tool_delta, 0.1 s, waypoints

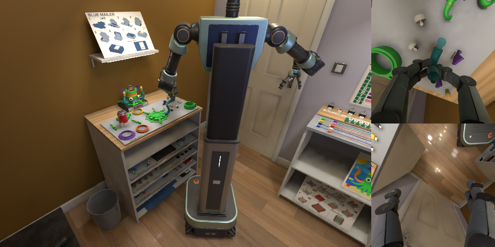R 834 547 1403, 0 100 0, -100 0 5, 126, tips 0 -75 146, 12 74 147, -12 74 147. L -110 664 1464, 0 100 1, -94 0 33, 7, tips 0 12 145, 12 -10 146, -12 -14 146. Base. Camera 1625, 1 54 84, 100 -1 0

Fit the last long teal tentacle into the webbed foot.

R500501500500500500500 L500500492500501500493t500484492i500512494m500514495 B500500500
